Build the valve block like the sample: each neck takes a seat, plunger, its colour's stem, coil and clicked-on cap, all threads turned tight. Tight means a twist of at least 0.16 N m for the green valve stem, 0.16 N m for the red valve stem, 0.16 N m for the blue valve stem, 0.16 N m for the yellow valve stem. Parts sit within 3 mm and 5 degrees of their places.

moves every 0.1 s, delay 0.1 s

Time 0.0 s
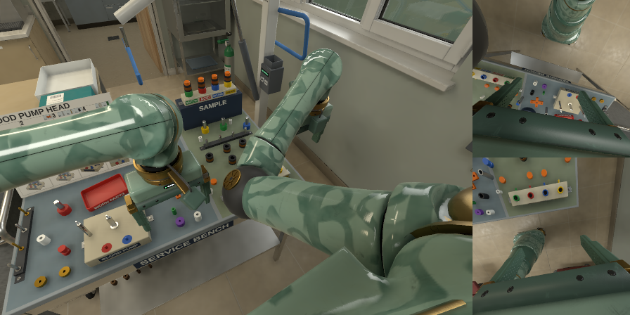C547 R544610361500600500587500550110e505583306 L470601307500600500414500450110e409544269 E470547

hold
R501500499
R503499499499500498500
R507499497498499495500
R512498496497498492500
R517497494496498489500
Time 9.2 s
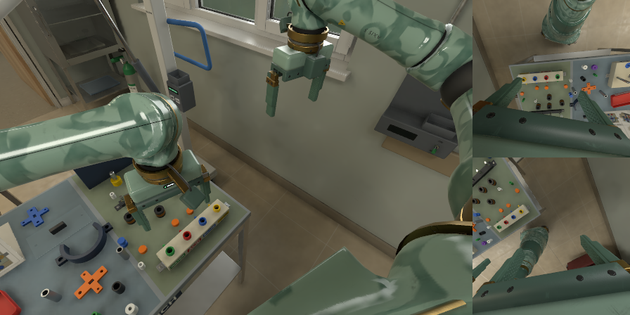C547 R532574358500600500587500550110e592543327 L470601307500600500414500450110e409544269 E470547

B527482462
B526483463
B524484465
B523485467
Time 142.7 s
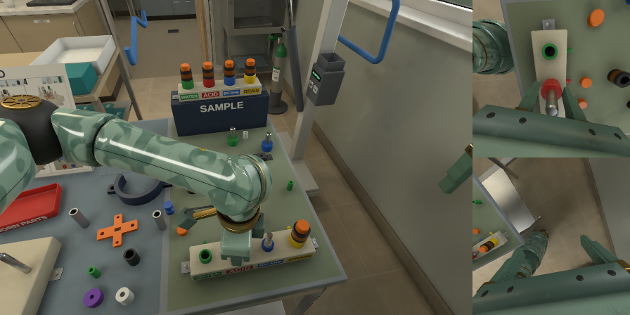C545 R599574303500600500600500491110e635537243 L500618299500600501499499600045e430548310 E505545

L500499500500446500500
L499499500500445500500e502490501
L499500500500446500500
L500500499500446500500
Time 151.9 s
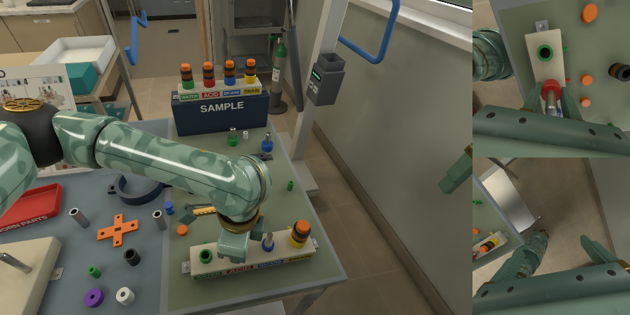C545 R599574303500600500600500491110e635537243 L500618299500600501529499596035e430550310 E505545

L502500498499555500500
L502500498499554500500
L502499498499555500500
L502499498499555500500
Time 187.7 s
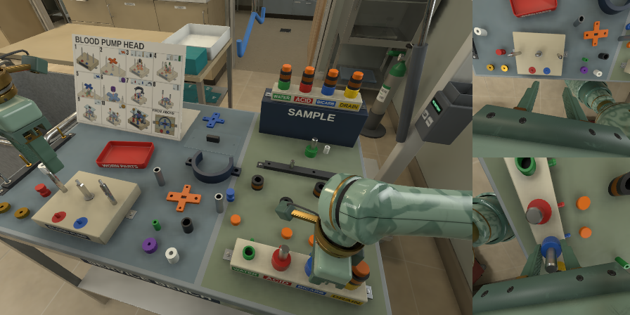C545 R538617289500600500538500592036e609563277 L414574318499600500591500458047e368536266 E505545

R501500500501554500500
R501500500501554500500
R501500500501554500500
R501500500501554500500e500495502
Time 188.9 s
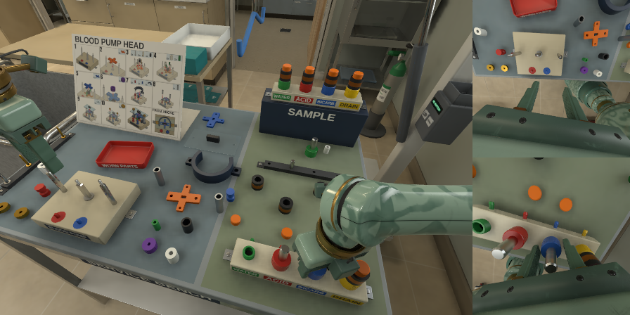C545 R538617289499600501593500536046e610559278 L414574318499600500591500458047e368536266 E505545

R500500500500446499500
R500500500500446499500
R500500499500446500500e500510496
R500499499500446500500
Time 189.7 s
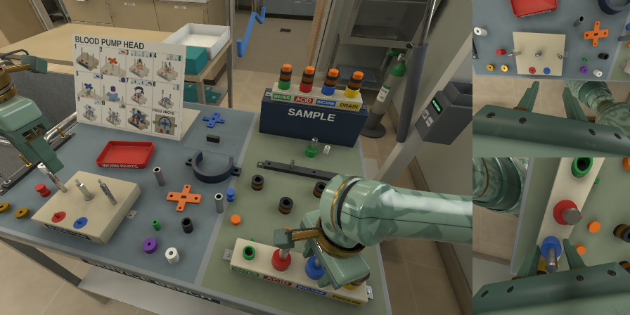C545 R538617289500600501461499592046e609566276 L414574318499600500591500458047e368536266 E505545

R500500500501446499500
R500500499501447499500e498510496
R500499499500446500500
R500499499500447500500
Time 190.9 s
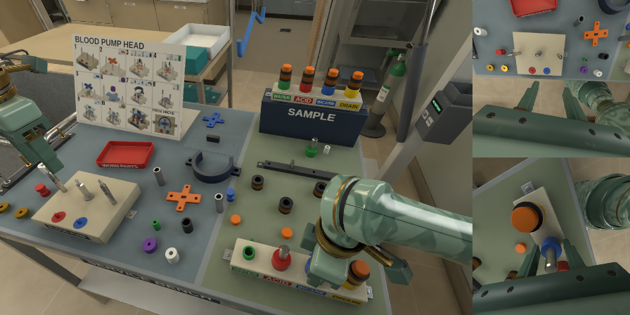C545 R538617289500600501467501406046e606579271 L414574318499600500591500458047e368536266 E505545

R500500499500450500500
R500500499500468500500
hold
R500500500
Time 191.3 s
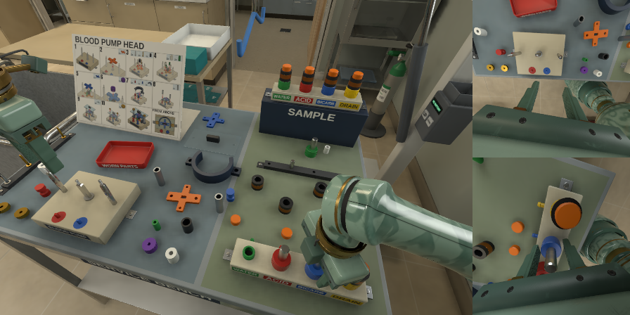C545 R538617289499600501525501403046e605583268 L414574318499600500591500458047e368536266 E505545

R500500500500500500479
hold
hold
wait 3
R500500500500523500500e501497502
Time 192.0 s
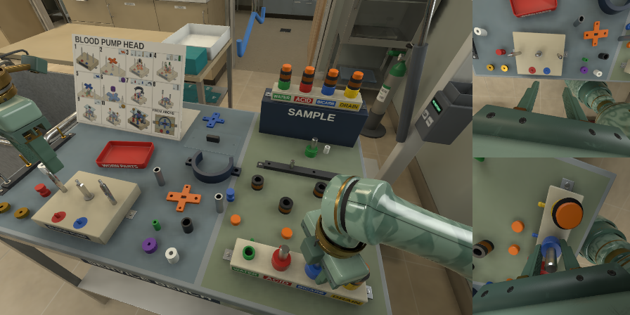C545 R538617289499600501525501403035e604583268 L414574318499600500591500458047e368536266 E505545

R500500500500545500500
R500500500500554500500
R500500499500554500500e505488505
R500500499500554500500
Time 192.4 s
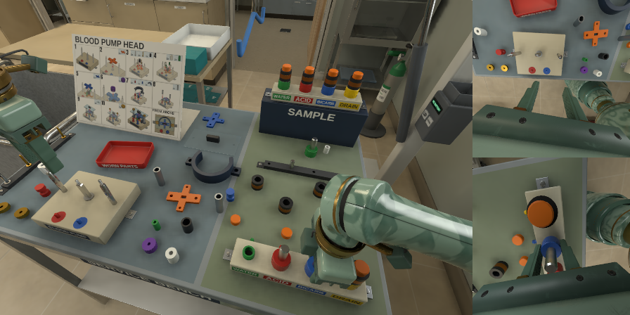C545 R538617289500600501473501404035e606580270 L414574318499600500591500458047e368536266 E505545

R500500499500553501500
R500500499500553501500e504491504
R500500499500555501500
R500500499500554501500
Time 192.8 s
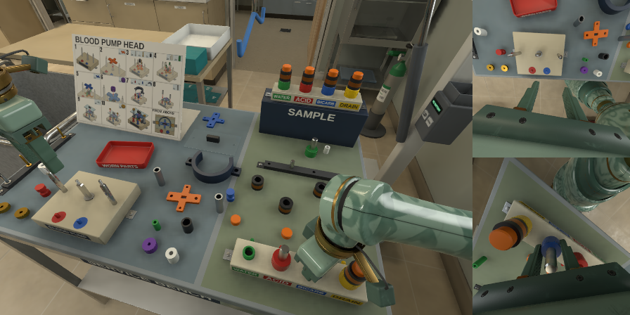C545 R538617289500600501412500452035e607575272 L414574318499600500591500458047e368536266 E505545

R500500499500554501500e503492502
R500500499500554501500
R500500499500554501500
R500500499501554501500
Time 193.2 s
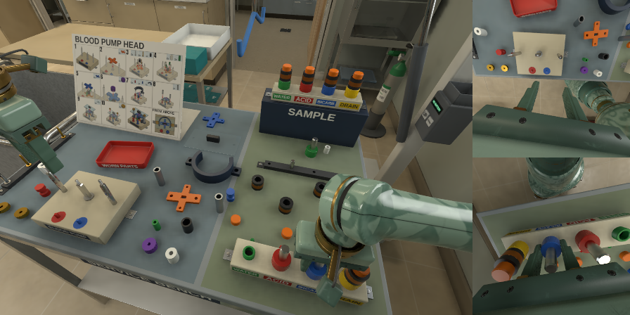C545 R538617289500600500404500529035e608570274 L414574318499600500591500458047e368536266 E505545

R500500500501554501500e502494501
R500500500501554501500
R500500500501554501500
R500500500501554501500
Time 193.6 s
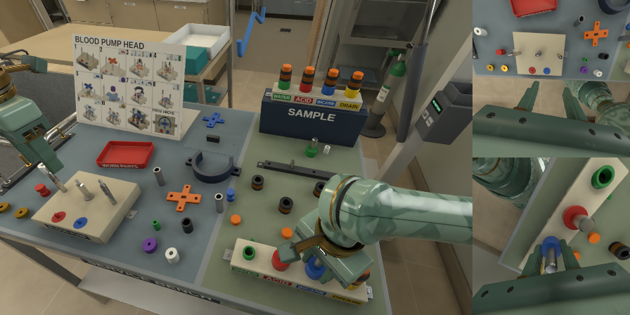C545 R538617289500600500455500589035e609567276 L414574318499600500591500458047e368536266 E505545

R500500500501554501500e502495501
R500500500502554501500
R500500500502553501500
R500500500501554500500
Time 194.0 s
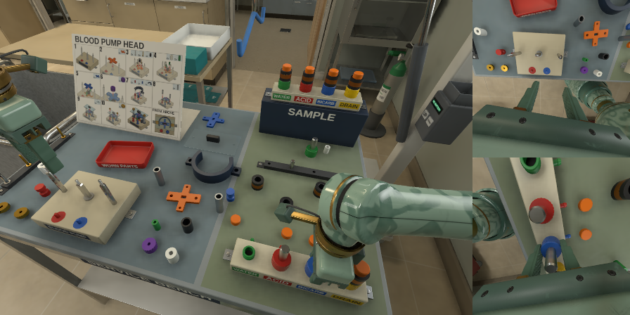C545 R538617288500600500533500595035e610563277 L414574318499600500591500458047e368536266 E505545

R500500500501554500500e501494501
R500500500501554500500
R500500500501554500500
R501500500501554500500
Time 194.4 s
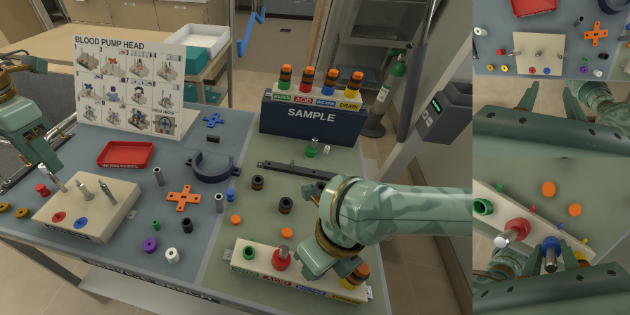C545 R538618289499600500591500542035e610560278 L414574318499600500591500458047e368536266 E505545

R501500500501550500511
R501500500501533500500
R500499500501511500500
R500499500500482500500e500506499
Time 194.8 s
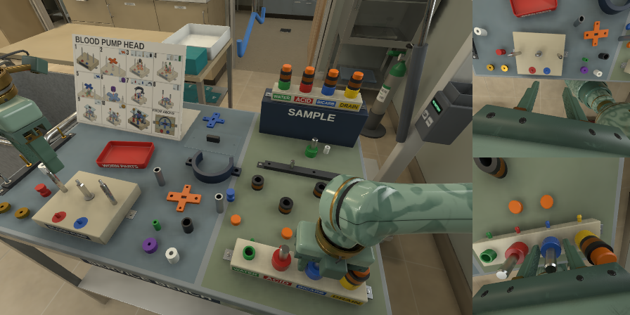C545 R538618289500600501597500476046e610557279 L414574318499600500591500458047e368536266 E505545

R500500500500458500500
R500500500500447500500
R500499499500446499500
R500499499501446499500
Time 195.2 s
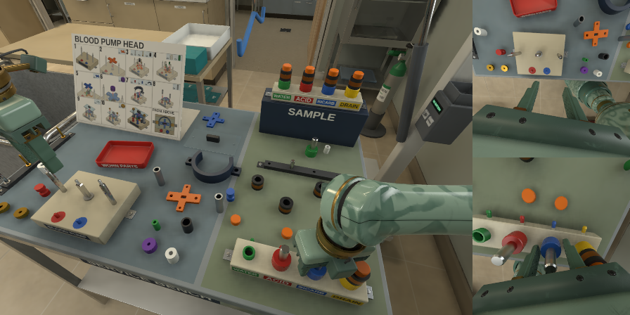C545 R538617288499600501597501524046e610559278 L414574318499600500591500458047e368536266 E505545

R500500500500446500500e500511495
R500500500500446500500
R500500499500446499500
R500500499500446499500
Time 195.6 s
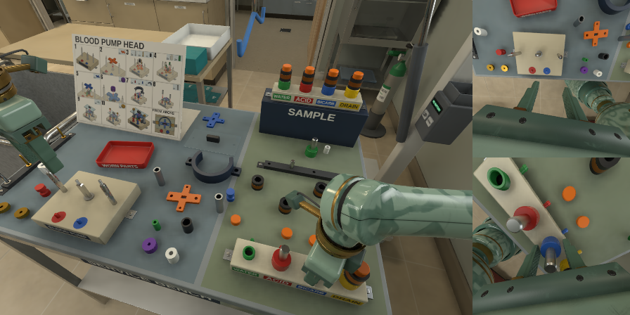C545 R538617289499600501551500586046e610563277 L414574318499600500591500458047e368536266 E505545

R500500500500446500500
R500500500500446500500e499511496
R500500499501446499500
R500500499501446500500
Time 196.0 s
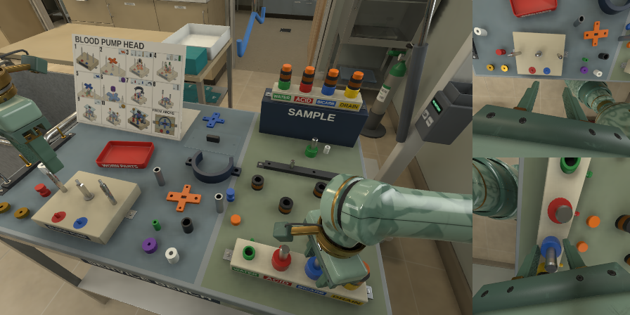C545 R538617289499600500473500596046e609566276 L414574318499600500591500458047e368536266 E505545

R500499500500446500500
R500500500500447499500e498510496
R500500500500447499500
R500500499500446500500
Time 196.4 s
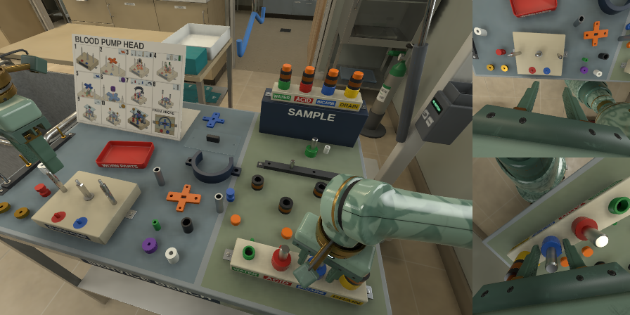C545 R538618289500600500412499548046e609570274 L414574318499600500591500458047e368536266 E505545

R500499499500445500500e498511496
R500500500501445500500
R499500500501446500500
R500499500500446499500e496511496
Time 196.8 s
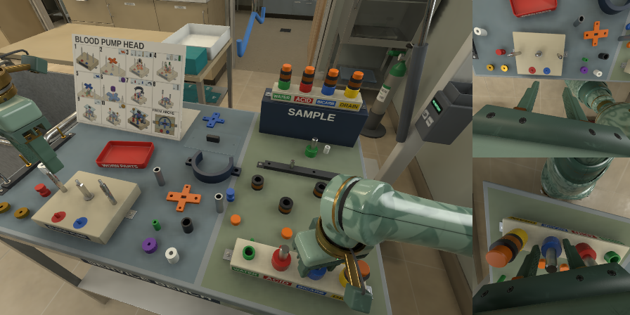C545 R538617288500600501405500469046e608574272 L414574318499600500591500458047e368536266 E505545

R500499499500447499500
R500500499500447500500
R500500500500447500500
R500500500500445500500e495513494
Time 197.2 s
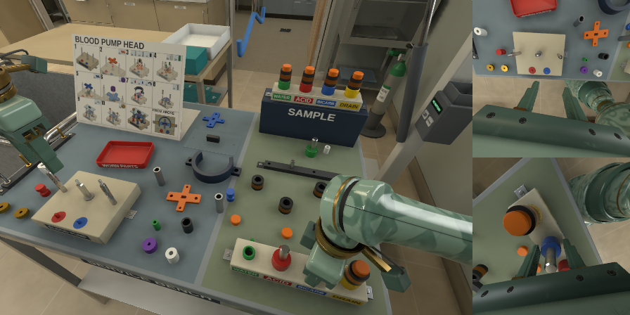C545 R538617289500600501455501411046e606579271 L414574318499600500591500458047e368536266 E505545

R500500500500450500500
R500500499500469500500
hold
R500500500501498499500
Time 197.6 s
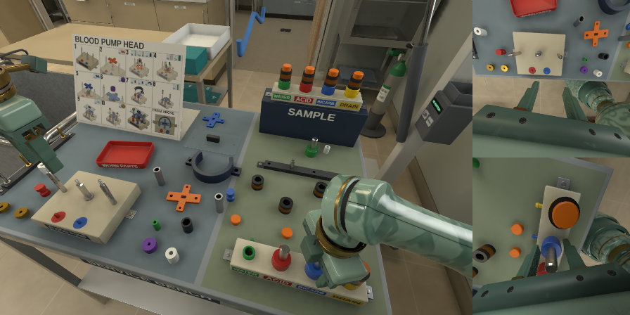C545 R538617289499600500521501402046e605583269 L414574318499600500591500458047e368536266 E505545

R500500500501500499479
R500499500500500500500
hold
hold
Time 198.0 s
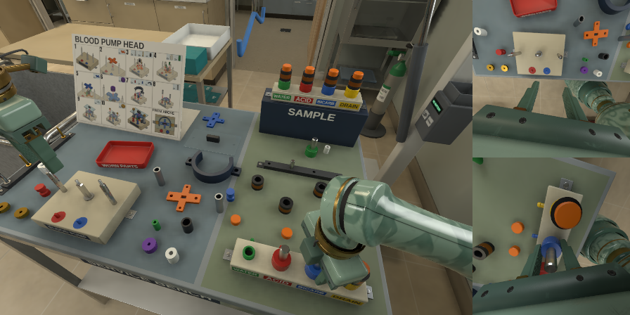C545 R538618289500600501523501403036e605583269 L414574318499600500591500458047e368536266 E505545

hold
hold
R500499499500522500500
R500499499500544501500e504491504
R500499500500553501500
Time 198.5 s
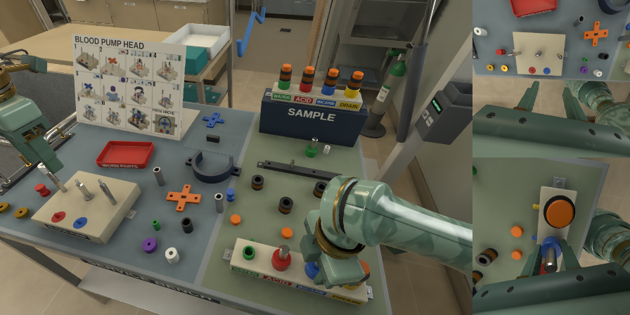C545 R538618289500600501501501400036e605582269 L414574318499600500591500458047e368536266 E505545

R500499500500553501500
R500499500500554501500e504490504
R500499499500553501500
R500499499500554501500
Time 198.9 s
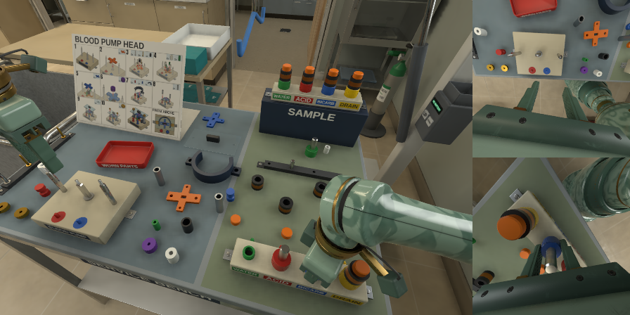C545 R538617289500600501430501429036e607577271 L414574318499600500591500458047e368536266 E505545

R500499499500554501500
R500499499500553501500e502492503
R500499499500553501500
R500499499500553501500
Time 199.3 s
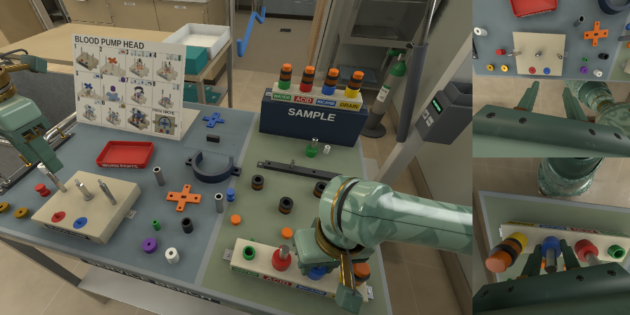C545 R538618288500600501400500501035e608572273 L414574318499600500591500458047e368536266 E505545

R500499500500553501500
R500499500500553501500e503493501
R500499500501553501500
R500499500501553501500
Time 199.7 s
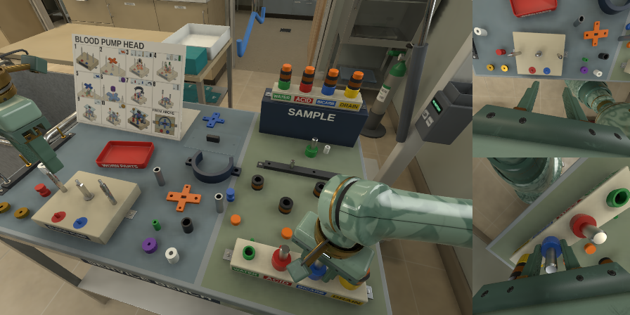C545 R538618289501600500430500572035e609568275 L414574318499600500591500458047e368536266 E505545

R500499500501553501500
R500499500501553501500e503494501
R500499500501554501500
R500499500501553501500
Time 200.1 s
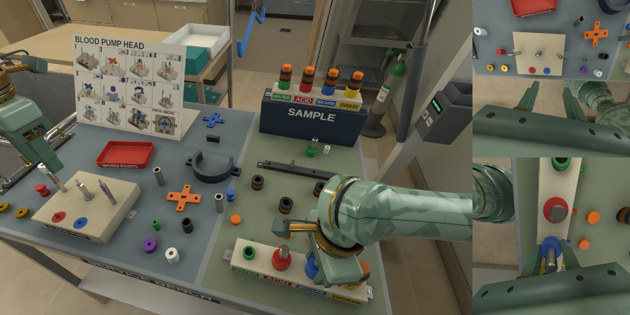C545 R538618288500600500502500600035e609565277 L414574318499600500591500458047e368536266 E505545

R500499500501553501500
R500499500501553500500e501494502
R500499500501553500500
R500499500501553500500
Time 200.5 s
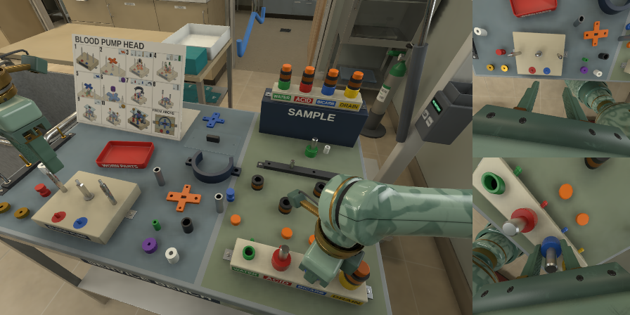C545 R538618288500600500572500569035e610562278 L414574318499600500591500458047e368536266 E505545

R501499500501554500500
R501499500501553500500
R501499500501550500510e500495502
R501499500501534500500
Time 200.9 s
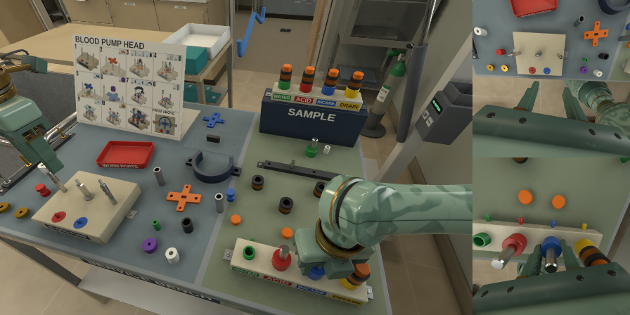C545 R538618288500600500600500498035e610558279 L414574318499600500591500458047e369536266 E505545

R501499500501512500500
R500500500500482500500
R499500499500458500500
R500500499500448499500
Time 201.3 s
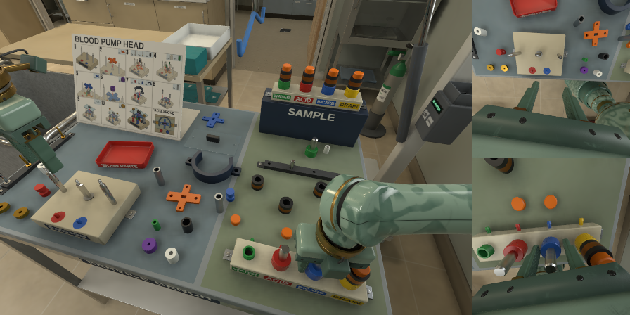C545 R538618289500600501600501497045e610558279 L414574318499600500591500458047e368536266 E505545

R500500499500446499500e499509497
R500499500500447499500
R500500500500447500500
R500500500500447500500
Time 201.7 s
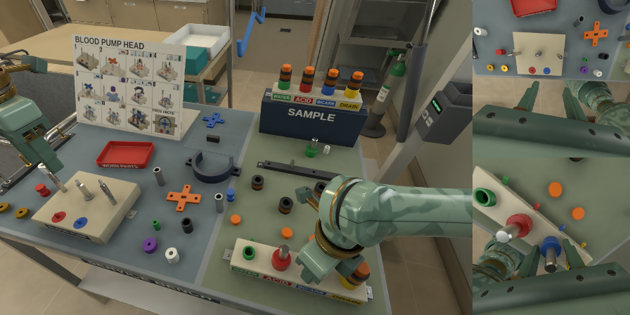C545 R538618289500600501572499569045e610561278 L414574318499600500591500458047e368536266 E505545

R500500500500447499500e499510497
R500499500500446499500
R500500499500446500500
R500500499500447500500
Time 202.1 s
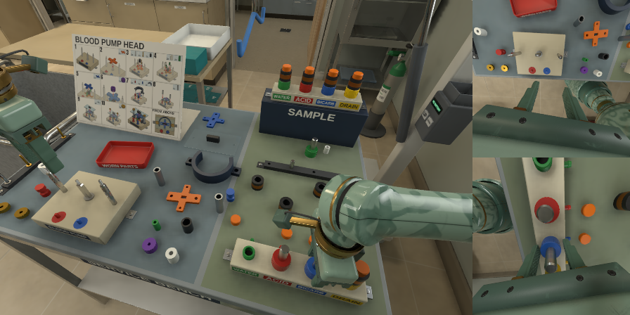C545 R538618289500600500500500600045e609565277 L414574318499600500591500458047e368536266 E505545

R500500499501447499500
R500500500501447499500e498510497
R500500500500446500500
R500500500500447500500
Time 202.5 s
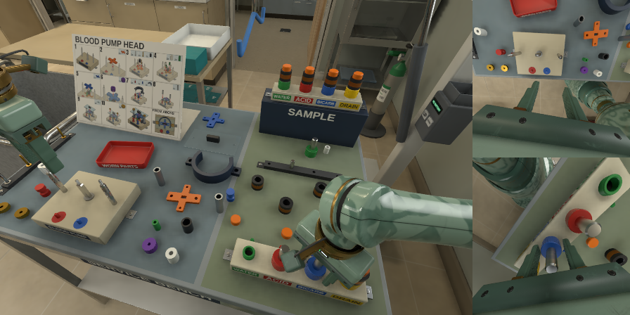C545 R538618289500600501429499570045e609568275 L414574318499600500591500458047e368536266 E505545

R500499499500447499500e498510496
R500499499500446499500
R500500500500447500500
R500500500500446500500
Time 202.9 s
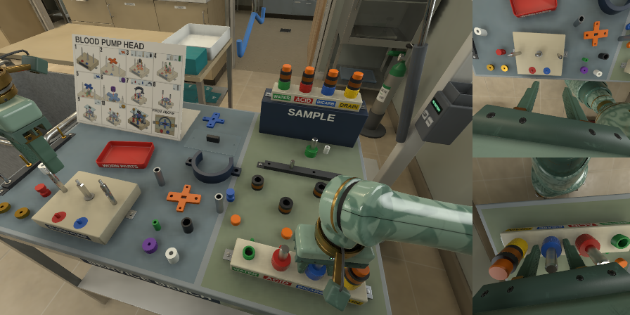C545 R538618289500600501400500499045e608572274 L414574318499600500591500458047e368536266 E505545

R500500499500446500500e497511496
R500500499501447500500
R500500500501446499500
R500499500500446499500e495511496
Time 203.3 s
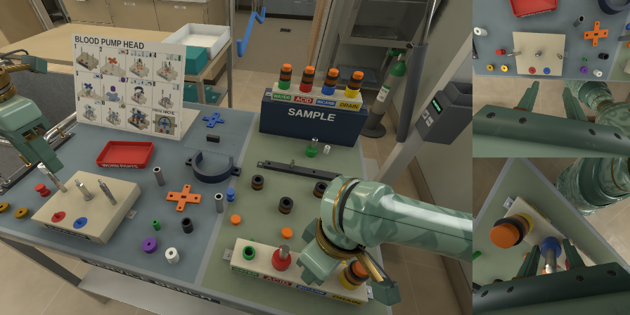C545 R538618288499600501431500428045e608576271 L414574318499600500591500458047e368536266 E505545

R500499499500446499500
R500500499500447500500
R500500500500450500500
R500500500500469500500e496509496
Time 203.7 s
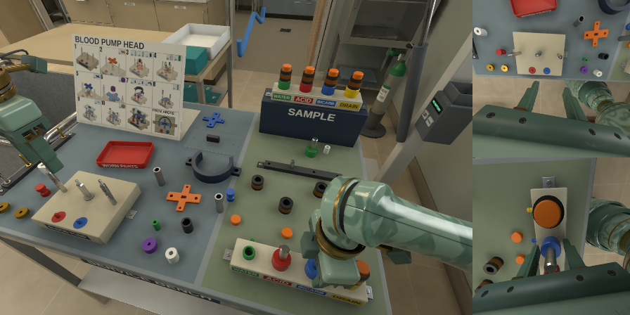C545 R538618288500600501504501400045e606581270 L414574318499600500591500458047e368536266 E505545

R500500500500489500500
hold
R500500499500500500479
hold
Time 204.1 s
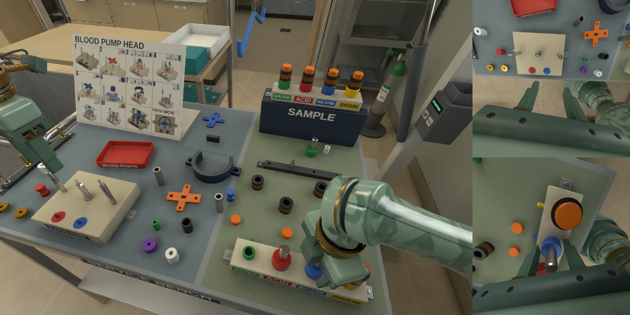C545 R538618289499600501522501403045e605583268 L414574318499600500591500458047e368536266 E505545

hold
hold
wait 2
R500499500500523500500
R500500500500546500500
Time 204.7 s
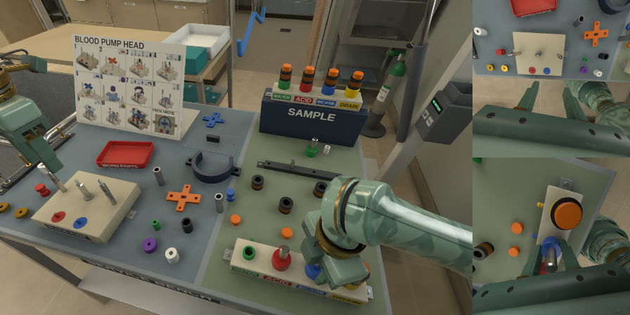C545 R538618289499600501519501402035e605583268 L414574318499600500591500458047e368536266 E505545

R500500500500555500500e504488506
R500500500500555500500
R500500499500555501500
R500500499500555501500e504490504
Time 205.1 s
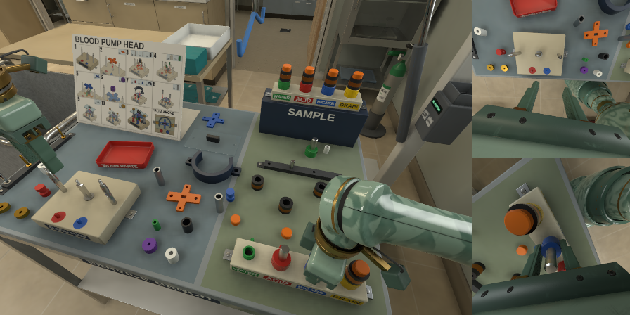C545 R538618289500600501442501418035e607578271 L414574318499600500591500458047e368536266 E505545

R500500500500556501500
R500500500500555501500
R500500500500555501500e502491503
R500500500500556501500
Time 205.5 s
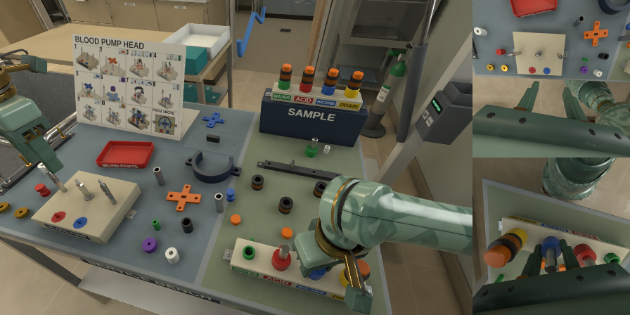C545 R538618289500600501401500487035e608573273 L414574318499600500591500458047e368536266 E505545

R500500500500555501500
R500500500500555501500e502493502
R500500500500556501500
R500500500500556502500
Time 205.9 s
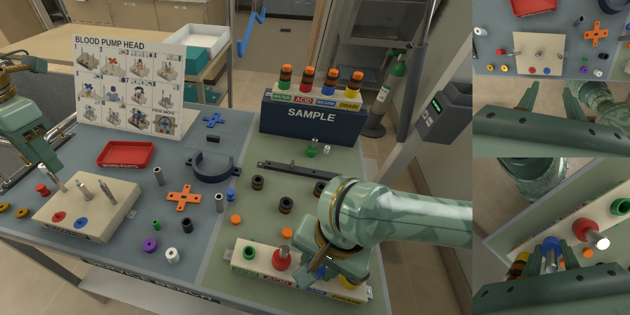C545 R538618289501600501423500563035e609569275 L414574318499600500591500458047e369536266 E505545

R500499500500556502500
R500499500501555501500e502494502
R500499500501555501500
R500499500501556501500
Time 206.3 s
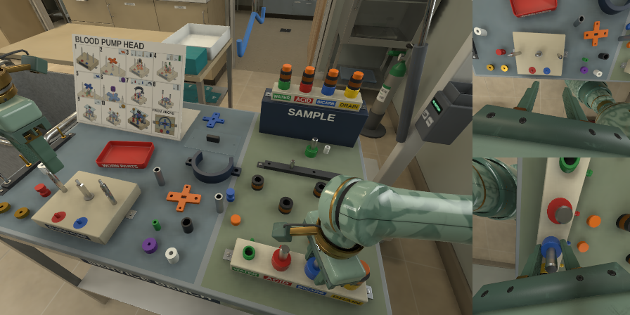C545 R538618288500600500494500600035e609565276 L414574318499600500591500458047e368536266 E505545

R500499500501555500500
R500499500501555500500
R501499500501555500500e501495501
R501499500501553500500
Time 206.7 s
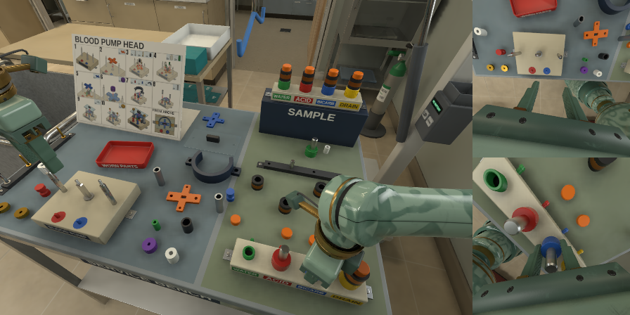C545 R538618288500600500569500572035e610561278 L414574318499600500591500458047e368536266 E505545

R501499500501544500500
R501499500501534500500
R501499500501529500500
R501499500500527500500
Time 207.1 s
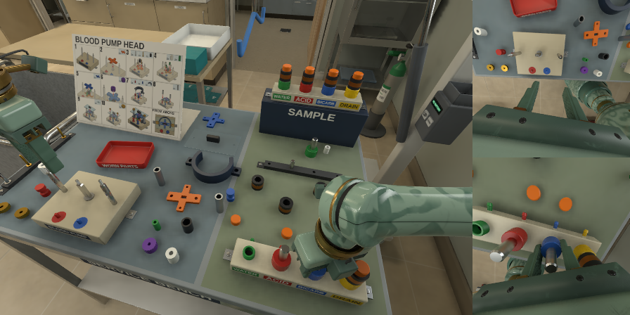C545 R538618289500600501598500519035e610559278 L414574318499600500591500458047e368536266 E505545

R501499500500517500500
hold
hold
R501499500500501500513
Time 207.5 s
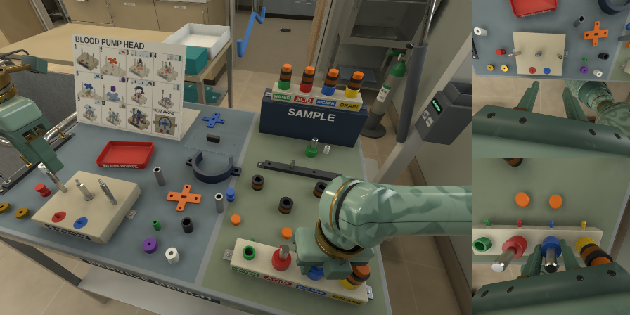C545 R538618288500600501600500500035e610558279 L414574318499600500591500458047e369536266 E505545

hold
hold
hold
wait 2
R500489499
